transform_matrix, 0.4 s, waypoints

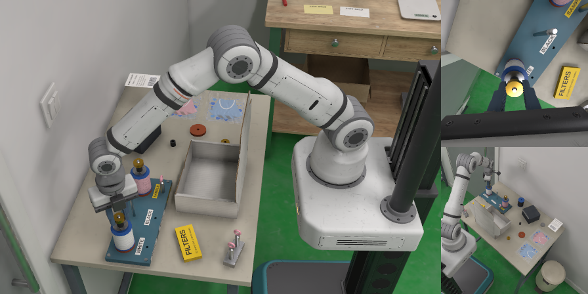R 638 173 135, 0 1 -100, -88 -48 0, 27. Base. Camera 361 985 1182, 1 -72 -70, -100 -2 0
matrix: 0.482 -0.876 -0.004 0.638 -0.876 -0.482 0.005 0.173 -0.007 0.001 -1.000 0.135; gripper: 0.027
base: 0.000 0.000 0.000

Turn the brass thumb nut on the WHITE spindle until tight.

matrix: -0.423 -0.906 -0.004 0.638 -0.906 0.423 -0.004 0.173 0.005 0.002 -1.000 0.136; gripper: 0.017
